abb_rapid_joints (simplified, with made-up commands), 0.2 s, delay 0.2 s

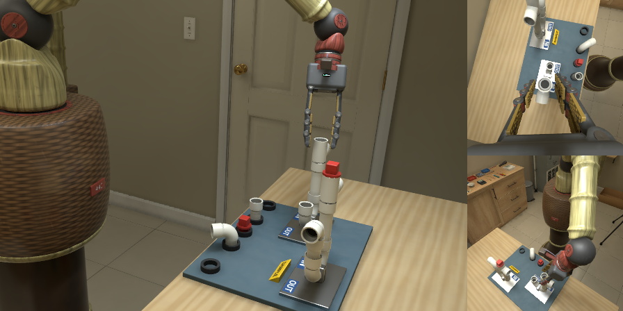R joints -23 46 8 76 155 -59 122, 708 180 240, 5 -37 -93, -99 -10 -2, 45. Torso joints 407. Camera 800 -898 585, -26 90 -35, 96 29 4
MoveAbsJ [-23.1,46.3,7.5,75.6,154.8,-58.7,122.2], v10, fine, tool0;
g_MoveTo 45.2;
Set_torso [407.5];

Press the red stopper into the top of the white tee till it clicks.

MoveAbsJ [-23.0,46.6,7.4,75.3,154.9,-59.1,122.1], v10, fine, tool0;
g_MoveTo 47.6;
